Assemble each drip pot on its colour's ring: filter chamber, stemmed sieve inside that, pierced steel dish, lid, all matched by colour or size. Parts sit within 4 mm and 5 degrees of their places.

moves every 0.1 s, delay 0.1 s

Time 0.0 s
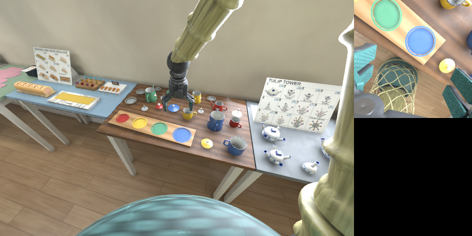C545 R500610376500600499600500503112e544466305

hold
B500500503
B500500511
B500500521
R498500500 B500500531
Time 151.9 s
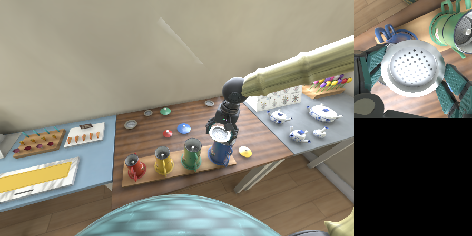C545 R551621343500600500412499547091e638496294

R516502498
R507500499
hold
R500500500
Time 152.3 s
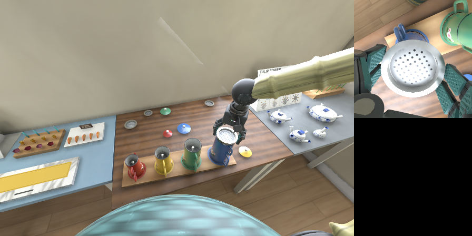C545 R556621342500600500412500547091e642498290

hold
hold
R501502502
R502505504
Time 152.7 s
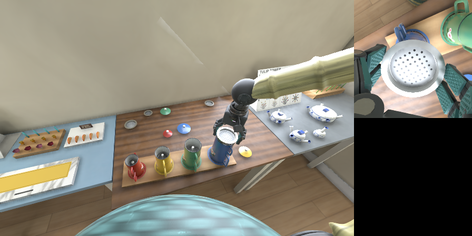C545 R556621343501600500412500547091e642498291

R502511503
R501514501
R499511500
R499507499
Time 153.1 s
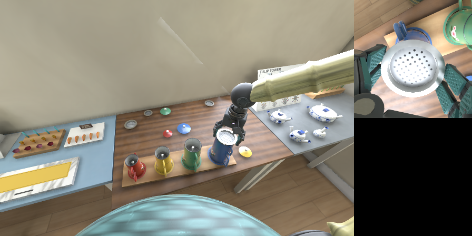C545 R557627344500600500412500547091e641499294

hold
R500500500
hold
hold
R499500500500500500515
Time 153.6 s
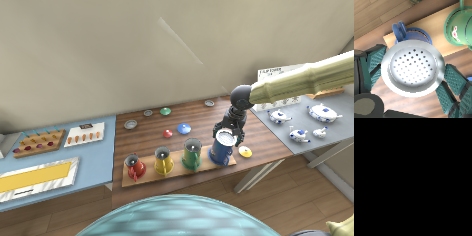C545 R557627344500600500412500547091e641499294

hold
hold
hold
hold
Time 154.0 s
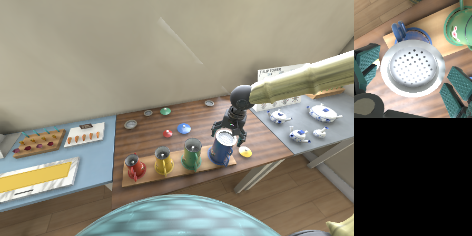C545 R557628344500600500412500547106e641499294

hold
hold
R500496500
R500491501
R500487506500501500500
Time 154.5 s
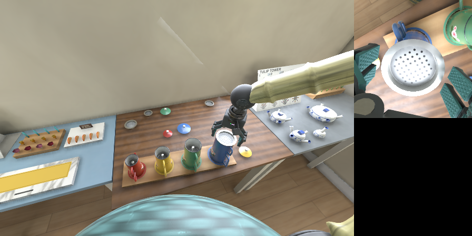C545 R557626344500600500412500547106e641499293

R500486513500502500492e502500497
R501491524500502500500e499503505
R502497535500503500500e493503514
R502500543500504500500e489504521
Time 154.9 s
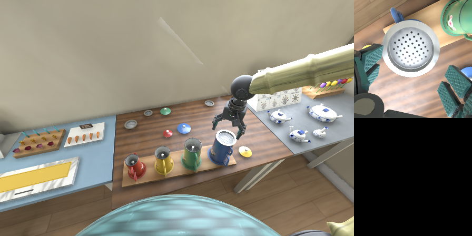C545 R557622354500600500414500551098e640499296

R502502548500504500500e487505524
R503506550500504500500e486508527
R503511550501504500500e485510528
R503516550501504500500e484512530
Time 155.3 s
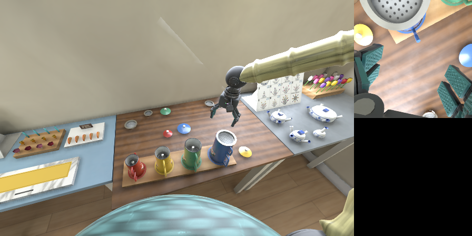C545 R559624376500600499417500556098e634503307

R502519549501504500500e484515531
R502521548501505500500e484517531
R503523547501504500500e483519530
R503523547501504500500e483520529
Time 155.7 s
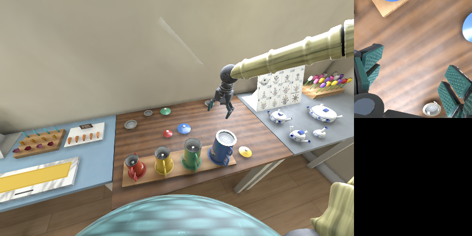C545 R560634397500600499421501561098e626510321

R502523547501504500500e483522529
R502522547502504500500e483523528
R503522547502504500500e482525527
R503522547501504500500e481527527
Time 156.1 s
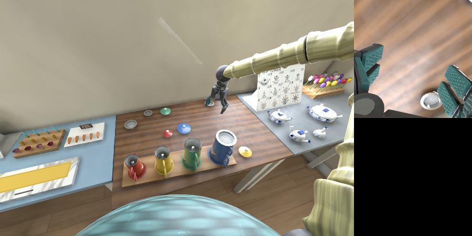C545 R562643418500600499425500566098e619521334

R502523547501504500500e480529527
R502523547501504500500e479530526
R503523547501504500500e477532525
R503522547502504499500e476534524
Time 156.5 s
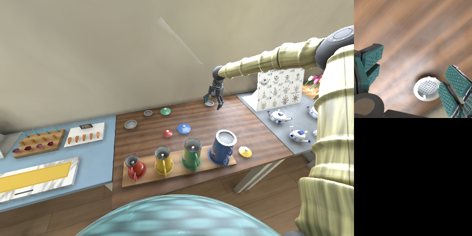C545 R563654439499600499429501571098e609535346

R502521545502504499500
R501517537501504500500
R501513528501503500500
R501508517
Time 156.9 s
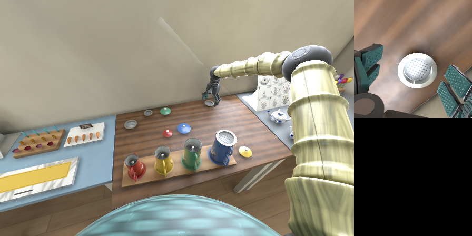C545 R564662455499600499433501574098e599549355

R500503508
hold
hold
R500500500
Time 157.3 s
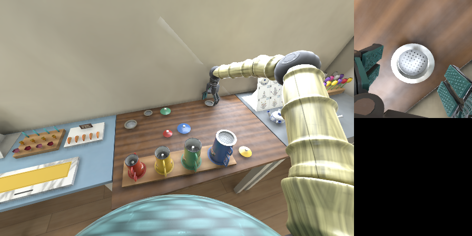C545 R565662458500600500433500575098e598551356

R500500500
R499500500500501500494
R499501499
R500503499
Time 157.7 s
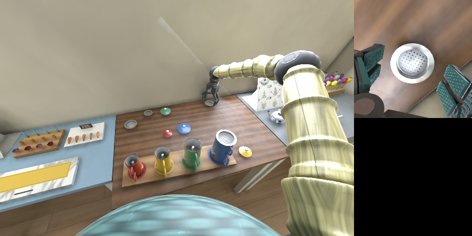C545 R564663458500600500434500575092e598551356

R500507499501500499500
R499510500
R499508500500500500500
R500505500
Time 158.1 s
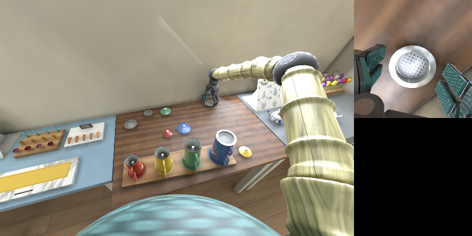C545 R565666458500600500434500575092e597552356

hold
hold
R499500499500500500460
R499500499500500500460
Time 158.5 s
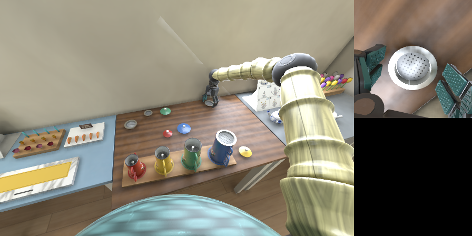C545 R564667458500600500434500575091e597553356

R500500500500500500460
R500499500500500500460
R499500500500500500490
R499499500500500500490
R500499500500500500490
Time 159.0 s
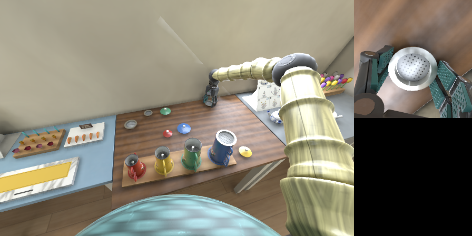C545 R564667458500600500434500575072e597553357

hold
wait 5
R499499499
hold
hold
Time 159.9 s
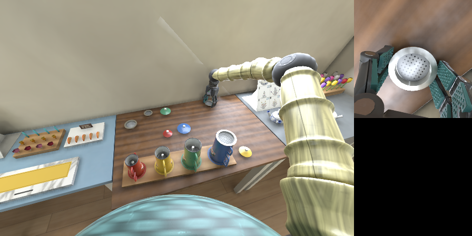C545 R564667458500600500434500575072e597553356

R500499499
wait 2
R499497500
R499492498
R496480493
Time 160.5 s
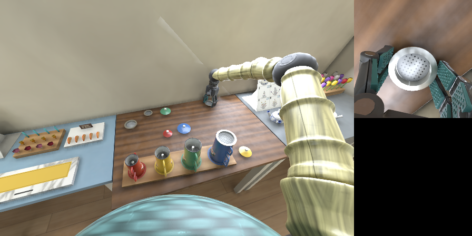C545 R564666457500600500434500575072e598551356

R492469487500499500500e509475491
R486462479500498500500e511467487
R482460472500498500500e511462484
R479460468499497500500e509461483
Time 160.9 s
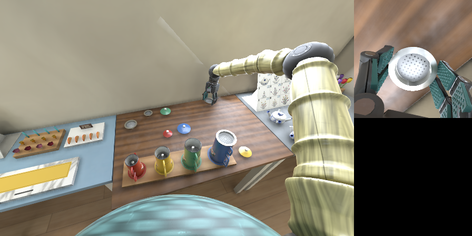C545 R560653450500600501433499574072e602537350

R478462465499497500500e508463482
R477463464499497500500e507465482
R477465463499497500500e505467482
R475469462499497500500e504469482
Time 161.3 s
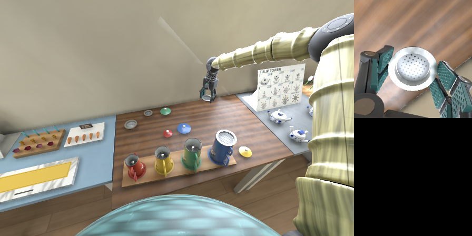C545 R550636435500600501429499571072e605521342

R473475459499497500500e503473483
R472484457499497500500
R471493455499497500500
R470498454499496500500
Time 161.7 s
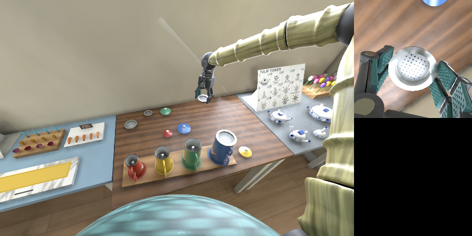C545 R539627417501600501426499567072e605509335

R470500454499496500500
R471500454499497501500e494487493
R471500454499497501500e494488494
R471500455499496500500e489486495
